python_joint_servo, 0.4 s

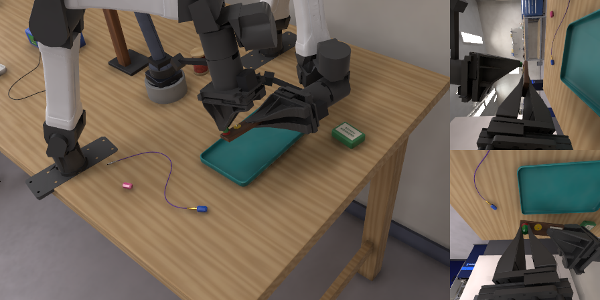R joints 42 17 82 72 100 26, 325 -71 934, 24 -1 -97, -26 96 -7, 12. L joints 24 29 130 -66 20 74, 341 -14 912, -7 -100 -2, 24 0 -97, 7. Camera 902 -471 1533, -60 41 -69, 64 76 -10
right.servo_j([0.738, 0.291, 1.425, 1.253, 1.738, 0.457])
right.gripper.move(0.012)
left.servo_j([0.415, 0.507, 2.270, -1.158, 0.349, 1.287])
left.gripper.move(0.007)

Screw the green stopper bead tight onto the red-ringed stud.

right.servo_j([0.667, 0.172, 1.579, 1.203, 1.718, 1.283])
right.gripper.move(0.010)
left.gripper.move(0.000)
